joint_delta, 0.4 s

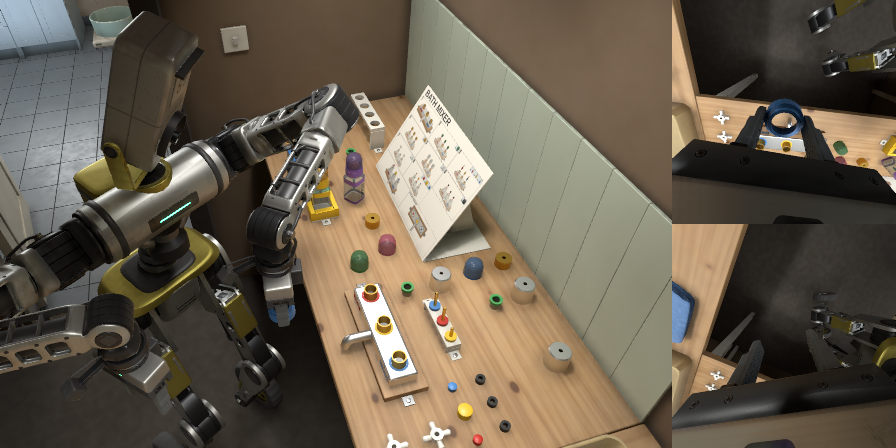R joints 132 64 -114 121 -67 94 134, 351 -261 251, 0 0 -100, -98 -18 0, 60. L joints 125 14 -109 97 124 -79 124, 392 9 251, 0 0 -100, -77 64 0, 49. Torso joints 408. Base. Camera 898 -393 1076, -48 54 -69, 76 65 -3

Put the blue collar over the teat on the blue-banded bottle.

R499497501499500500501500 L500502500501499500499494 B501500532
